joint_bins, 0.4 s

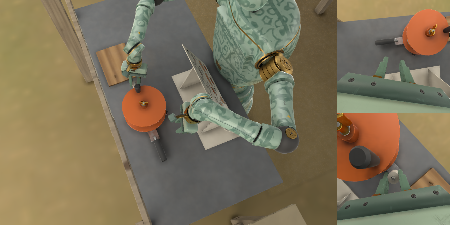R joints 96 18 -91 75 -114 79 -25, 600 -21 91, 18 30 -94, 86 -50 0, 25. L joints 128 62 -107 113 -111 90 3, 508 283 222, 32 -12 -94, -34 -94 0, 32. Torso joints 292. Base. Camera 695 584 1276, -15 -33 -93, -93 37 2

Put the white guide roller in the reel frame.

128 128 128 128 128 128 128 84 128 128 128 128 128 128 128 74 128 128 128 128
